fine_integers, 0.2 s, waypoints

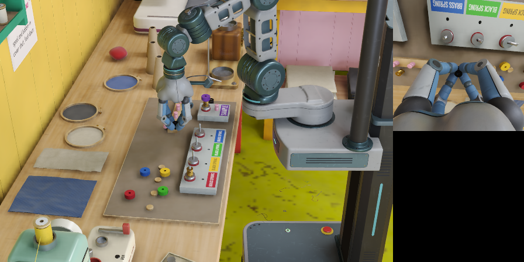R 479 167 90, 1 -1 -100, 72 69 0, 11, tips 0 -15 157, 15 0 157, 0 15 157, -15 0 157. Base. Camera 366 1797 1096, 3 -84 -54, -100 -2 -1
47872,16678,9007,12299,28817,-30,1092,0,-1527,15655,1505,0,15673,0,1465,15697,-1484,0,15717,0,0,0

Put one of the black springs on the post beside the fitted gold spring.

45722,21459,9597,12851,28711,-23,0,0,-605,15161,115,0,14899,0,139,14931,-22,0,14831,6,0,-5
